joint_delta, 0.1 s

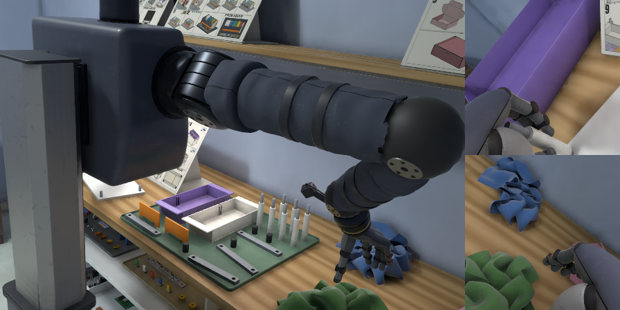R joints 54 95 -99 129 13 -42 87, 359 -403 152, 0 0 -100, 98 -19 0, 96, tips 15 -12 123, 21 106 124, 4 106 125, -13 107 122, -28 104 102. L joints -1 49 19 63 24 -49 33, 411 745 84, 2 6 -100, -55 -83 -6, 10, tips 15 -35 124, 24 -60 125, 6 -59 125, -10 -43 56, -22 -42 51. Torso joints 829. Base. Camera -450 -694 653, 74 60 -31, 65 -76 8

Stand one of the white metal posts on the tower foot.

L503496497492497508499490t501488497i499506498m500506497r500500500l500500500 B500500500
